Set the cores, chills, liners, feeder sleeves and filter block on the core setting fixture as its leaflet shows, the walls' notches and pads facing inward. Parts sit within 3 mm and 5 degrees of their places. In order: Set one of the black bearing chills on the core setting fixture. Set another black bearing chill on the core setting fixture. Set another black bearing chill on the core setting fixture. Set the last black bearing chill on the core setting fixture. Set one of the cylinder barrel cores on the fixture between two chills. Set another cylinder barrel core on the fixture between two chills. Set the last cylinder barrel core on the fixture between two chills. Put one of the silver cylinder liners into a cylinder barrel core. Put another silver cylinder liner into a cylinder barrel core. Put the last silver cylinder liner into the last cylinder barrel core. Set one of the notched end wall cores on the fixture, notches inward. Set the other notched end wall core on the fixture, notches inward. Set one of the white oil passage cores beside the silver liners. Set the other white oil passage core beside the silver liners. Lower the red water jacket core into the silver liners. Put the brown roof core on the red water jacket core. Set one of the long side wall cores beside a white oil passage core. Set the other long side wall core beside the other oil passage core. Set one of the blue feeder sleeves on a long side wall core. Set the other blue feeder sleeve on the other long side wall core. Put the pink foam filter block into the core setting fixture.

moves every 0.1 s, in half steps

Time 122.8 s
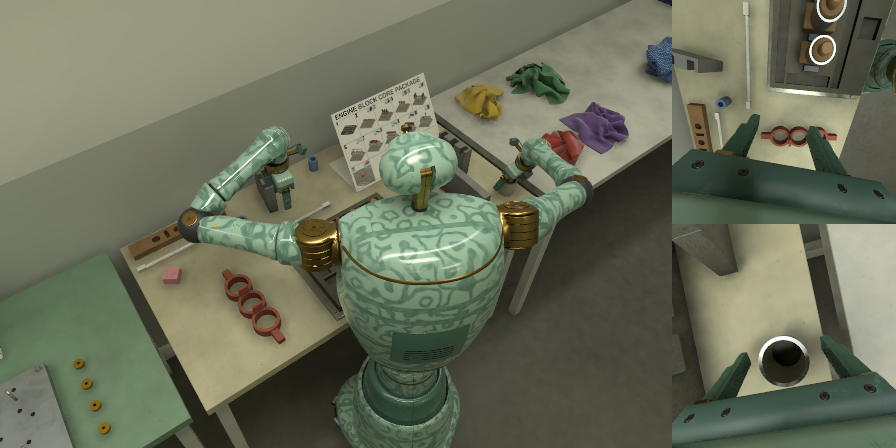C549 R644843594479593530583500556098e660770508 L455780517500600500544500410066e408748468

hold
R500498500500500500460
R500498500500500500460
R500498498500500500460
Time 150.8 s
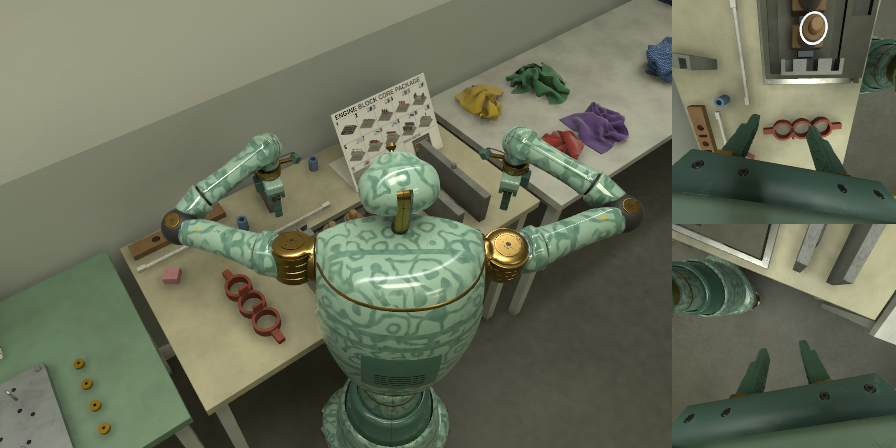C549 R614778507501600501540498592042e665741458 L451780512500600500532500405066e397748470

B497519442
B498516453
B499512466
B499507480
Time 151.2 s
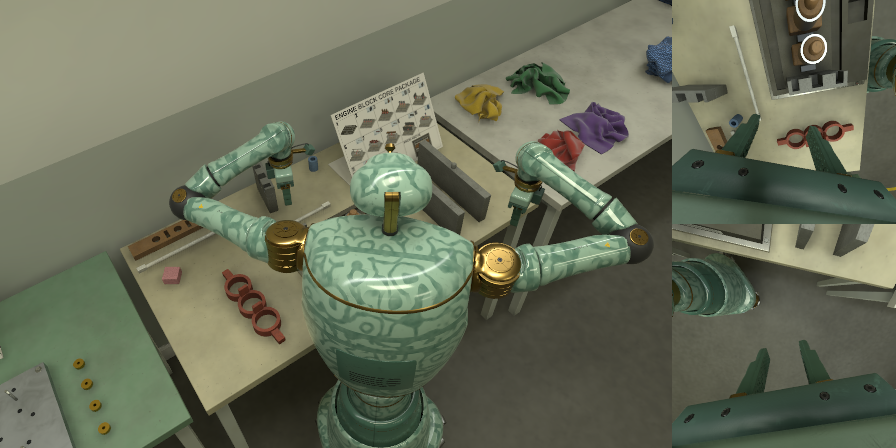C549 R618778493501600501553498585042e662741438 L458780522500600500518500402066e399748488

hold
hold
hold
hold
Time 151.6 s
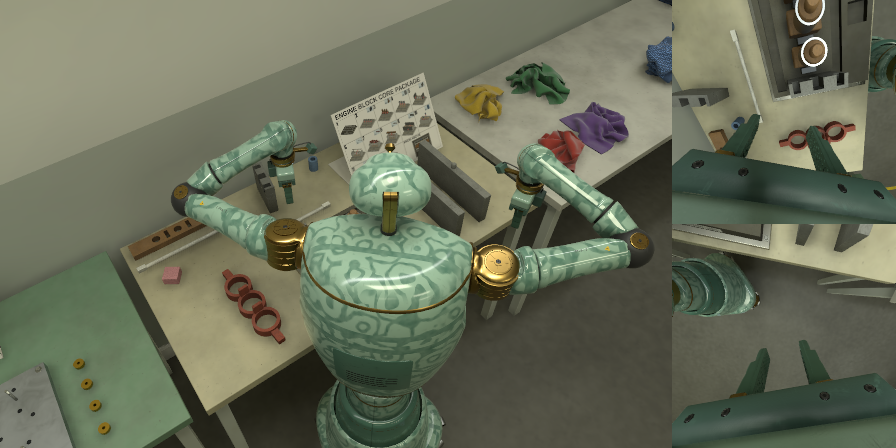C549 R619778492501600501554498584042e661741436 L459780523500600500517500401066e399748490

L487502522500514500500
L476506547500530500508
L466514569500542500500
L462522581500550500500
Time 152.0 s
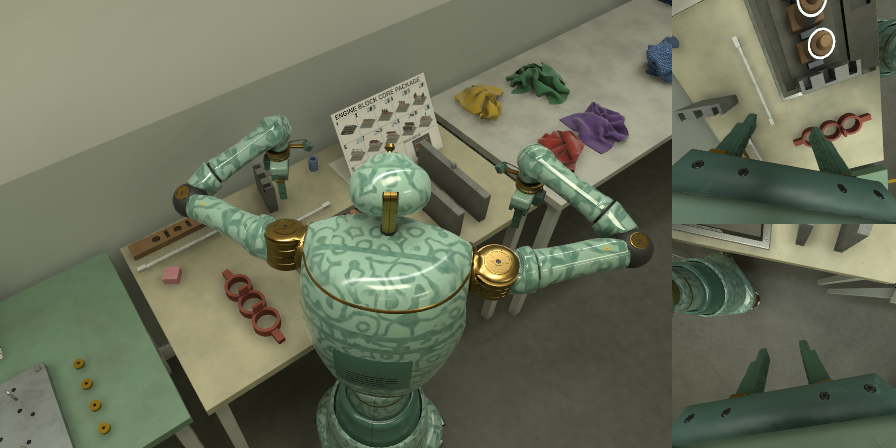C549 R619778492501600501554498584042e661741436 L454781532500600500498500400074e400750491

L457530590502556502500
L455536592502558502500e519532522
L453542592502558502500
L455546592502556502500
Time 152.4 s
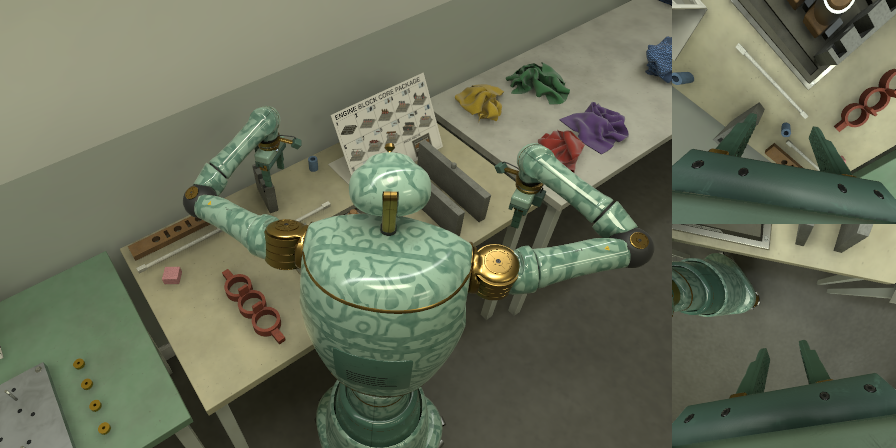C549 R619778492501600501554498584042e661741436 L445789552500600500457500410074e404757496

L455550592504556500500
L457554590504554500500
L458560586504552501500e555546539
L460564582502550504500e563538540
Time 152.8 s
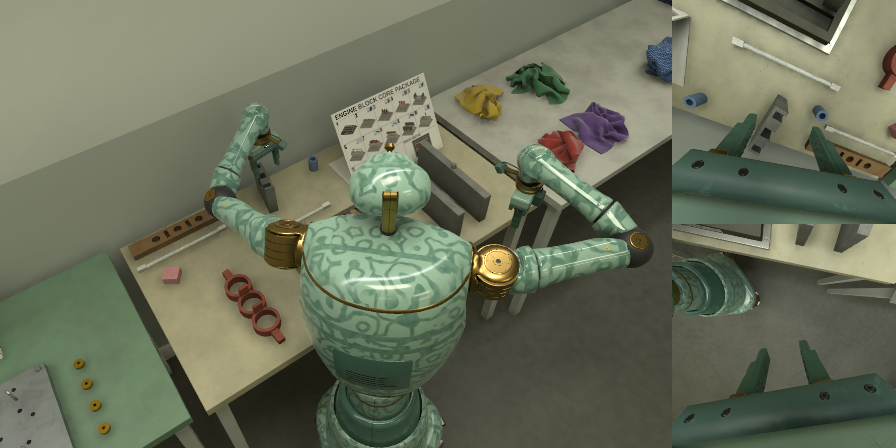C549 R619778492501600501554498584042e661741436 L436801571501600500425501434074e415767505

L464564571502544504500
L473564556502536502500
L482556536504524501500
L489544522504514501500
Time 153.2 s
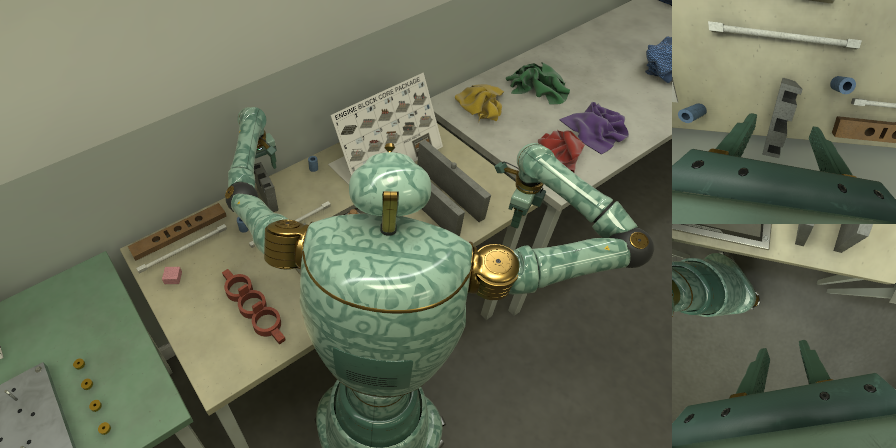C549 R619778492501600501554498584042e661741436 L430814584501600500410501456074e427772512

L493526511
hold
L500500500502500502500
L500498500
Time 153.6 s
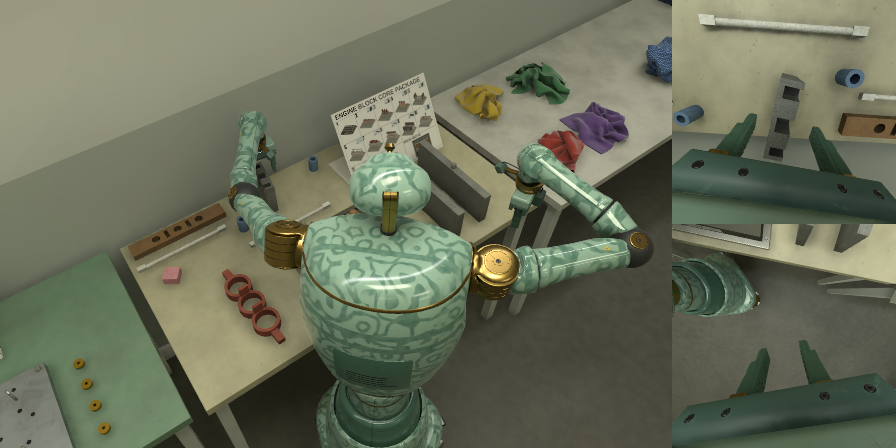C549 R619778492501600501554498584042e661741436 L429817585501600501409501458074e429772513

L502500500
L502512502
L502528502
L502544502500500502500
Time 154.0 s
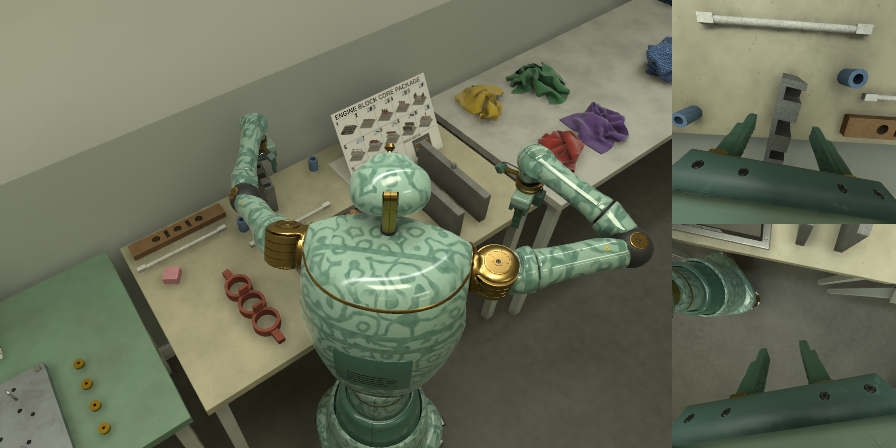C549 R619778492501600501554498584042e661741436 L429820585500600501409501458074e429773513

L502550500
L502550500
L500546500
L498536500
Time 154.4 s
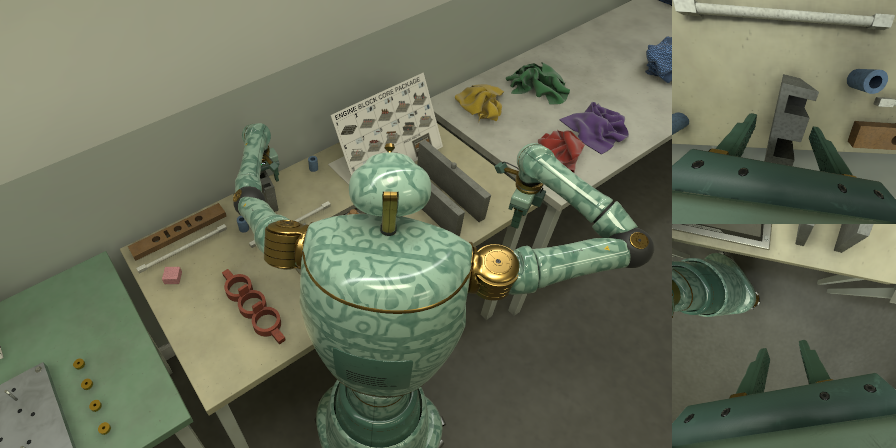C549 R619778492501600501554498584042e661741436 L430830585500600501409500458074e432777513

L498526500
L500514500
hold
L500500498
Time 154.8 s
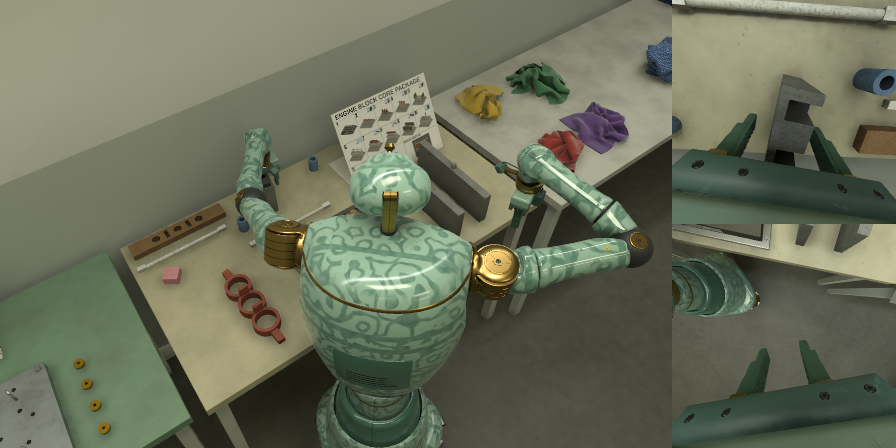C549 R619778492501600501554498584042e661741436 L429835586500600501409500458074e433777513

L500500498500500500460
L500500500500500500460
L500498500500500500469
hold
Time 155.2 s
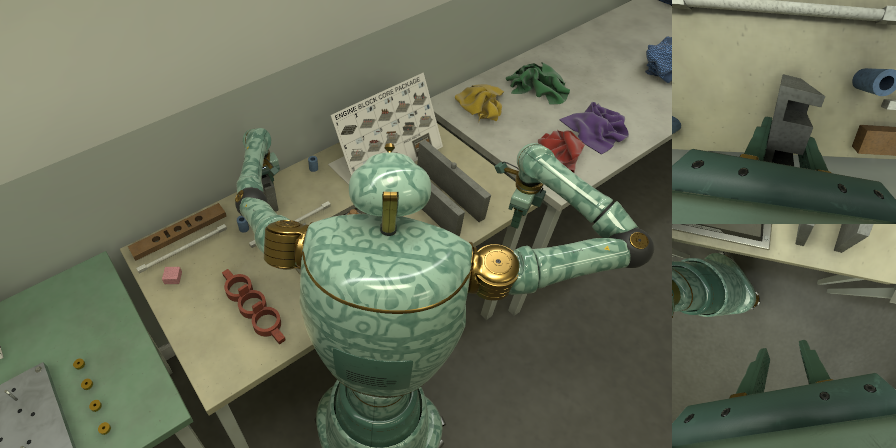C549 R619778492501600501554498584042e661741436 L429835585500600501409500458034e433777513

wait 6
L502498500
hold
hold
L502478500
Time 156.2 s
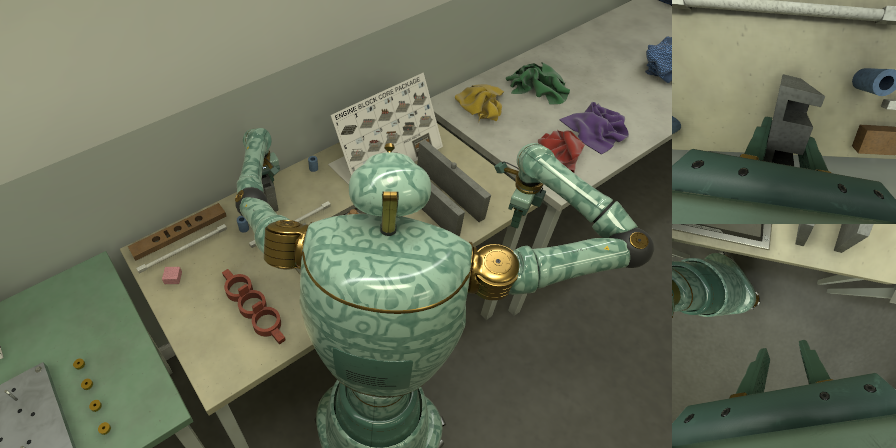C549 R619778492501600501554498584042e661741436 L429835585500600500409500458034e433777513

L506456499
L521436493
L543422487502498500500
L560418480
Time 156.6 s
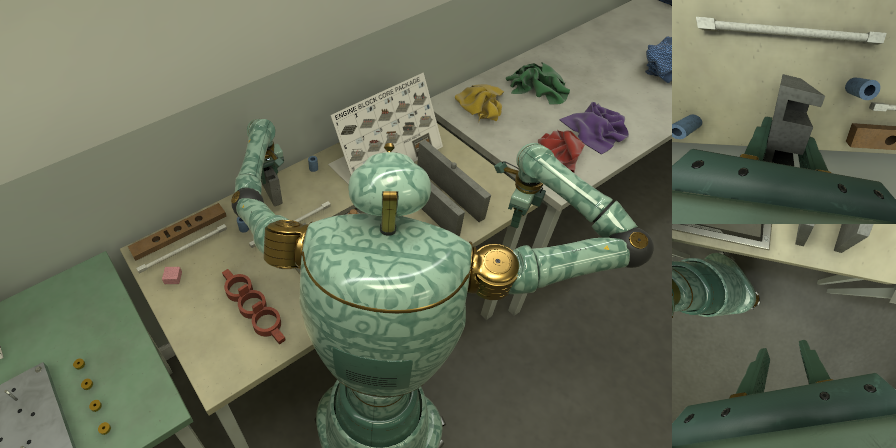C549 R619778492501600501554498584042e661741436 L436822584500600501410500457034e430777512

L574420477502498500500
L583426474500496500500
L587428473
L589434471502498500500
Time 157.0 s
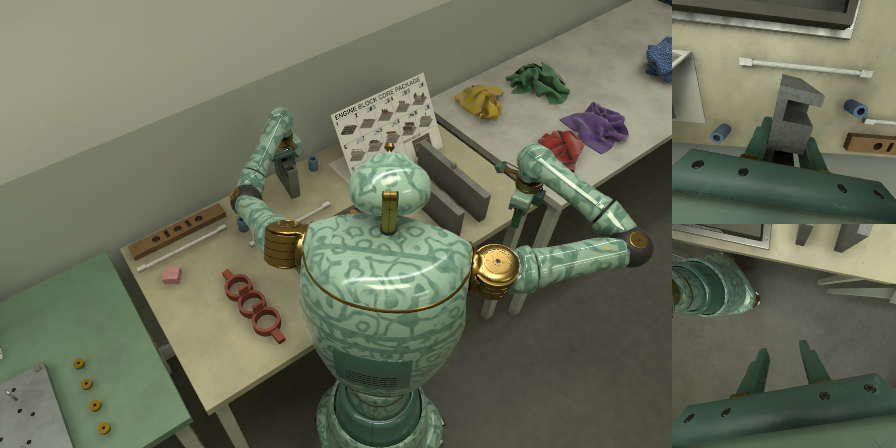C549 R619778492501600501554499584042e661741436 L454808578499600500411499455034e430775512

L591436471502496498500e498460514
L593438470502496498500e502450520
L595440470500496500500e515452522
L597446470500496500500e525458525
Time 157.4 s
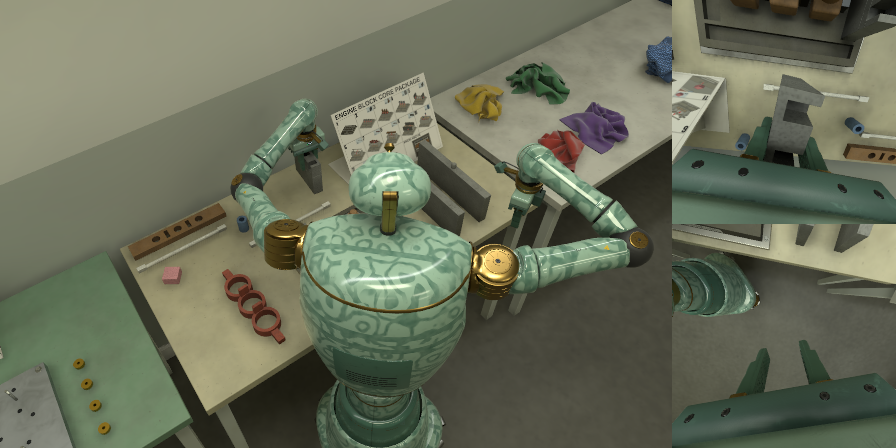C549 R619778492501600501554498584042e661741436 L473797571499600500412499452034e431766516

L599448470502496500500e531460524
L599452468502496500500e537462524
L600454465502496498500e545462525
L602460465500496498500
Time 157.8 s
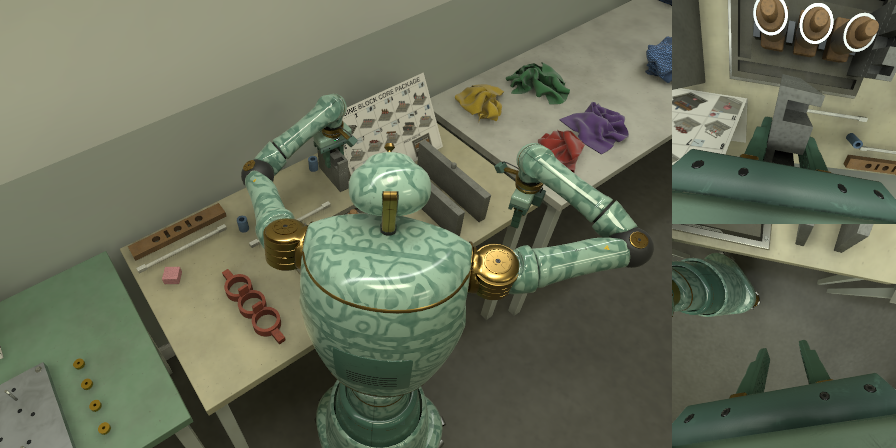C549 R619778492501600501554498584042e661741436 L492790565499600501414500450034e439759521

L603466467500496500500
L603474467500496500500
L603482467502496500500
L602494465502496500500
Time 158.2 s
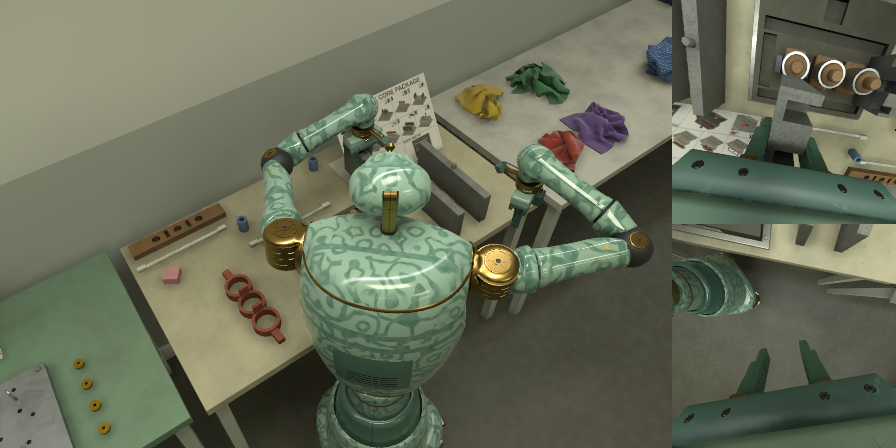C549 R619778492501600501554498584042e661741436 L514786558499600500415499447034e453752526

L600510465502496500500e577508507
L593532468500496500500
L581554474500496498500
L560576478
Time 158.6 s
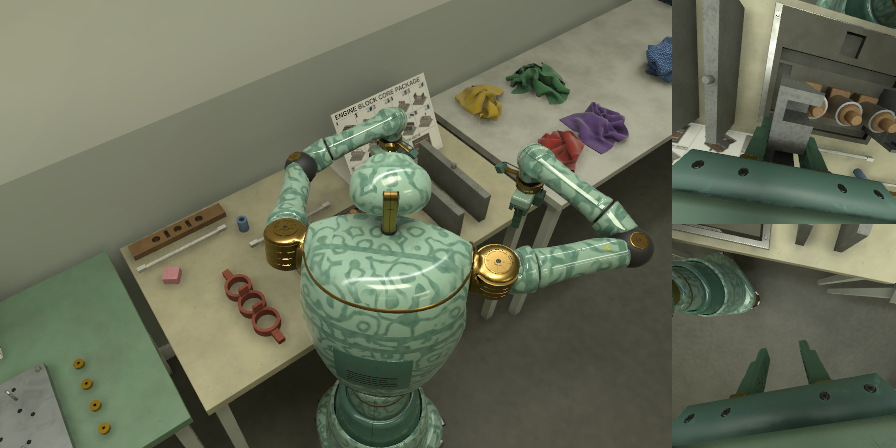C549 R619778492501600501554498584042e661741436 L536796551500600500417500444034e469757526

L538588485
L519590492
L505582495
L500562498
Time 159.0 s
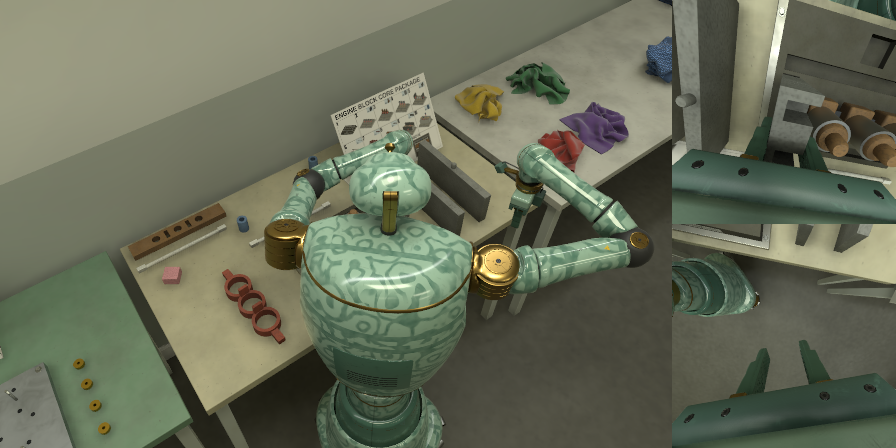C549 R619778492501600501554498584042e661741436 L540815550500600500417500444034e474771523

L498542498
L498522498
L498506498
L498498500
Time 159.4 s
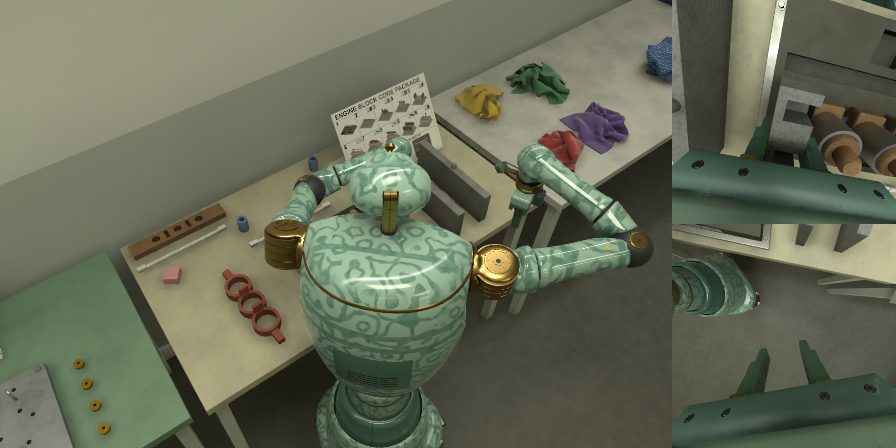C549 R619778492501600501554498584042e661741436 L540820550500600500417500444034e474775521

hold
hold
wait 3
L498494496
hold
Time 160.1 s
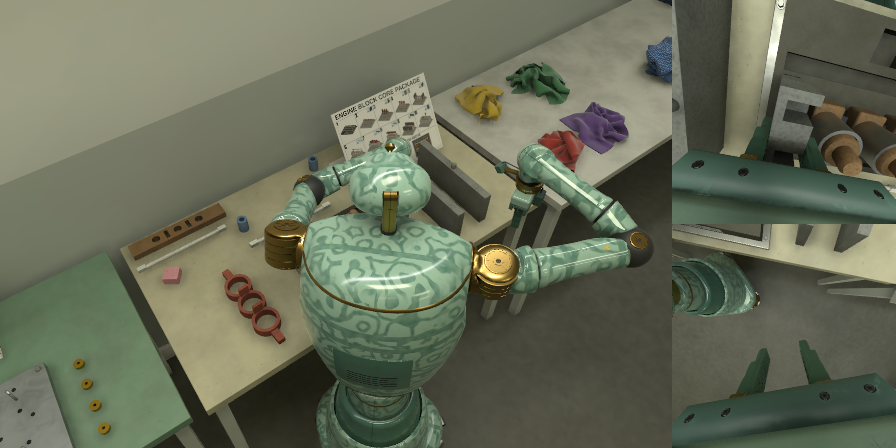C549 R619778492501600501554498584042e661741436 L540820550500600500417500444034e474775521

hold
hold
L500496498502498502500
L498498496502498504500e503508496
L498504496e503512494
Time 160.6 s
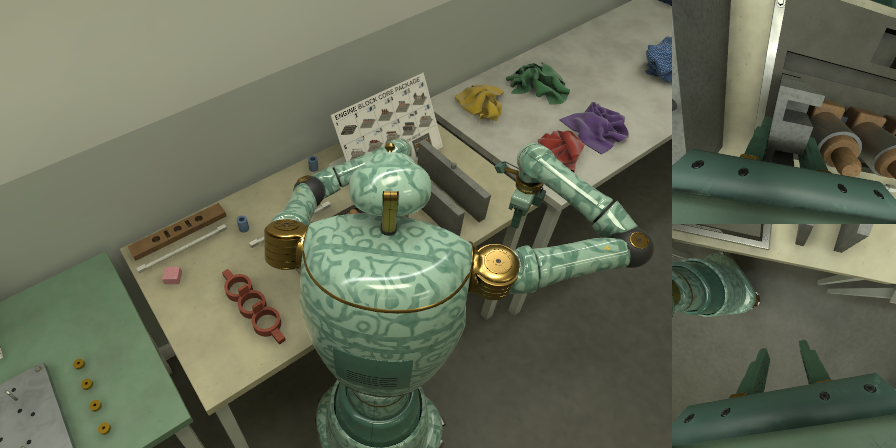C549 R619778492501600501554498584042e661741436 L540821550499600501418500443034e474776521

L500510498e501510496
L500512498e500508496
L498514498e500508496
L498514500e499508494
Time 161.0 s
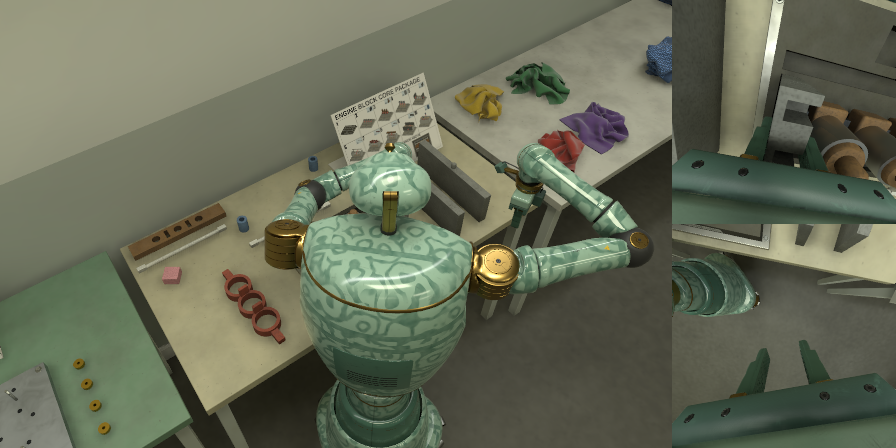C549 R619778492501600501554498584042e661741436 L539825550498600501418499443034e475779519

L500516498e501510494
L498510496e502506498
L498500498
hold
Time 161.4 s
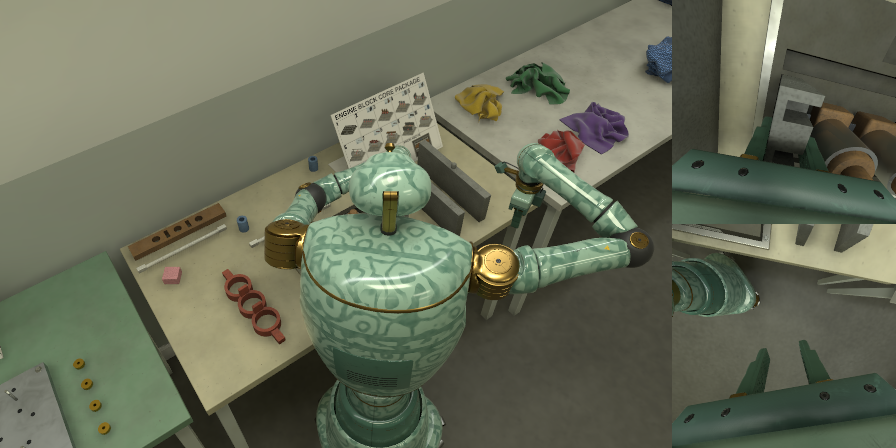C549 R619778492501600501554499584042e661741436 L540827550499600501417500444034e475781518

hold
L498502498500500502514
L498502498500500502508
hold
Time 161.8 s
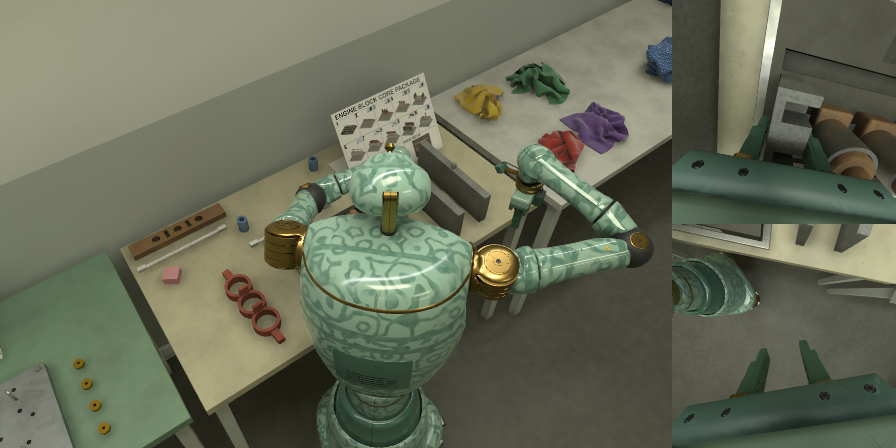C549 R619778492501600501554498584042e661741436 L539828549499600501417499444042e475781518

hold
L500488500
L500470498
L500448498
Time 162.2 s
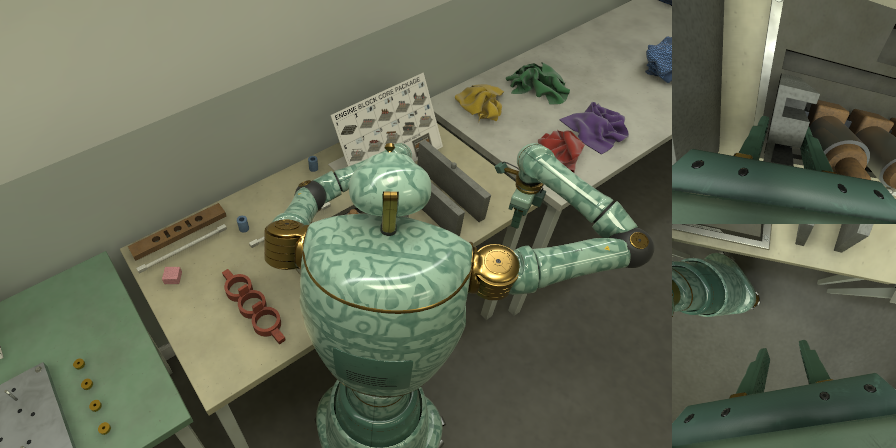C549 R619778492501600501554498584042e661741436 L539824549498600501417499444042e475779519

L500430498
L482422498500494500510
L451428494500488500500
L422442491498480500500
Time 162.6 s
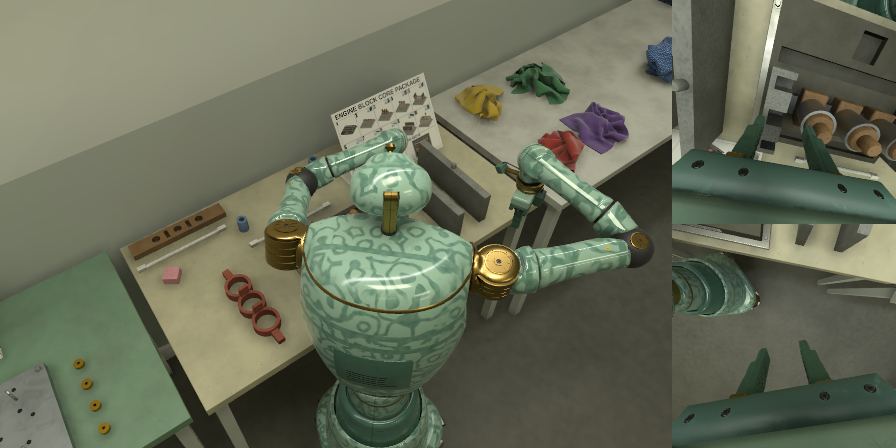C549 R619778492501600501554499584042e661741436 L533808549498600502421500439052e469769523

L404460490498476500500
L396478489498474500500
L394486487498474500500
L391492485498472500500
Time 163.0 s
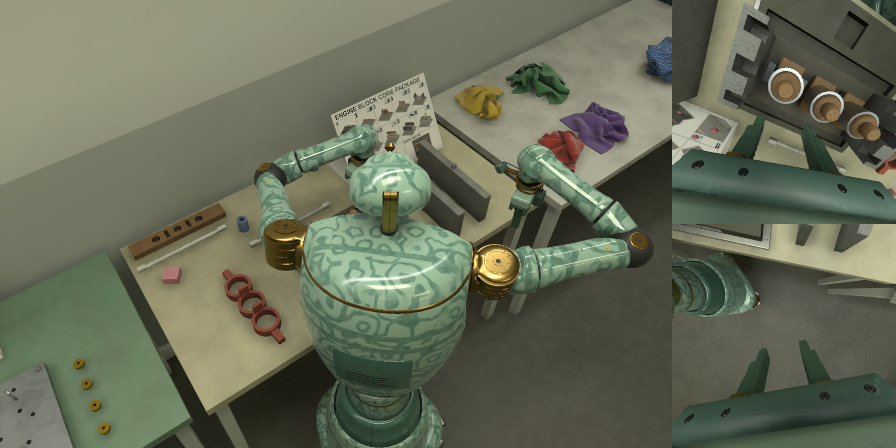C549 R619778492501600501554499584042e661741436 L511803546499600502434500425052e447764523

L392496487498472500500e401494468
L390498488498472500500
L392502487498474500500
L392504487498474500500
